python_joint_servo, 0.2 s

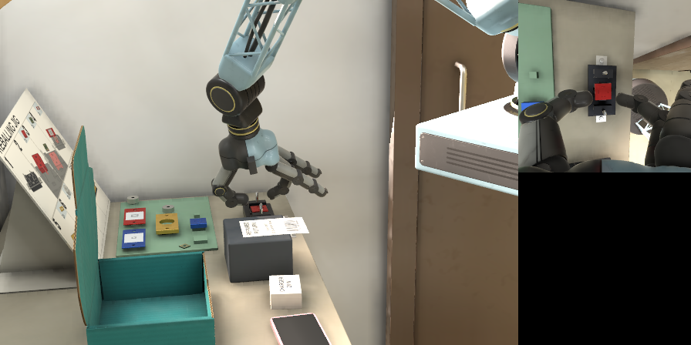R joints -82 55 -51 120 35 30 138, 529 277 49, 20 -34 -92, -59 -79 16, 36, tips 0 -31 158, 30 124 157, 0 29 160, -30 125 157. Torso joints 586. Camera -705 1350 642, 72 -62 -31, -66 -75 -3
arm.servo_j([-1.435, 0.956, -0.884, 2.086, 0.614, 0.526, 2.401])
arm.gripper.move(0.036)
arm.move_thumb(0.000, -0.031, 0.158)
arm.move_index(0.030, 0.124, 0.157)
arm.move_middle(0.000, 0.029, 0.160)
arm.move_ring(-0.030, 0.125, 0.157)
torso.move(0.586)

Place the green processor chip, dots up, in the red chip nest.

arm.servo_j([-1.426, 0.924, -0.870, 2.076, 0.580, 0.539, 2.339])
arm.gripper.move(0.029)
arm.move_thumb(0.000, -0.026, 0.158)
arm.move_index(0.030, 0.125, 0.157)
arm.move_middle(0.000, 0.025, 0.160)
arm.move_ring(-0.030, 0.125, 0.156)
